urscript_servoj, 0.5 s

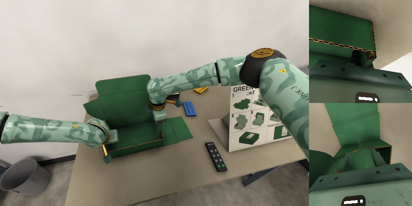R joints 101 23 -118 88 115 -75 -6, 505 -121 84, 3 0 -100, -100 -2 -3, 59. L joints 95 23 -125 101 70 -64 115, 500 111 22, 39 -1 -92, 0 100 -1, 13. Torso joints 345. Base. Camera 140 -20 567, 71 -17 -68, -24 -97 0
servoj([1.7606, 0.4007, -2.0533, 1.5414, 2.0052, -1.3133, -0.1065]) # right
rq_move(118) # right
servoj([1.6568, 0.3985, -2.1804, 1.7592, 1.2233, -1.1195, 2.0026]) # left
rq_move(225) # left
set_torso([0.345])
set_base([0.000, 0.000, 0.0000])

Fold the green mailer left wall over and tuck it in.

servoj([1.7481, 0.3956, -2.0521, 1.5191, 2.0186, -1.3176, -0.1247]) # right
rq_move(116) # right
servoj([1.6689, 0.4025, -2.1801, 1.7635, 1.2478, -1.1308, 1.9887]) # left
rq_move(230) # left
set_base([0.000, 0.000, 0.0003])
